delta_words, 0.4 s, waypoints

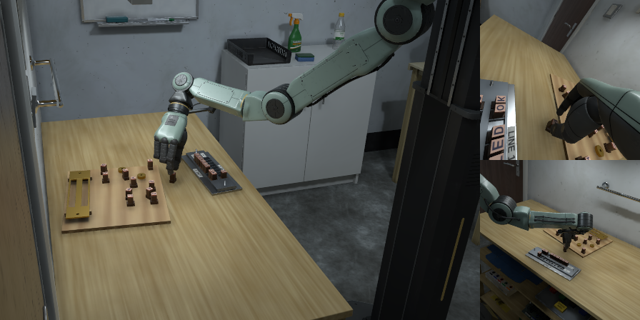R -174 724 1434, -4 99 -13, -28 -14 -95, 10, tips 19 35 149, 21 77 150, 8 52 90, -13 48 79. Base. Camera 774, 2 43 90, 100 -4 0

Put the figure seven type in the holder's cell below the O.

R left 2 down 16 away 2 cw 2 close 1t500500500i500500500m500500500r500500500
